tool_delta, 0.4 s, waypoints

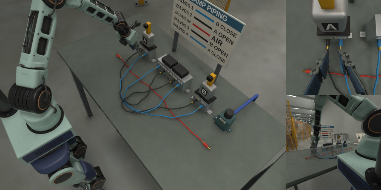R -40 888 984, 26 90 34, 80 -1 -60, 30. Base. Camera 1008, 0 81 59, 100 0 0

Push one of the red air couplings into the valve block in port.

R483469496522500454500 B500500500
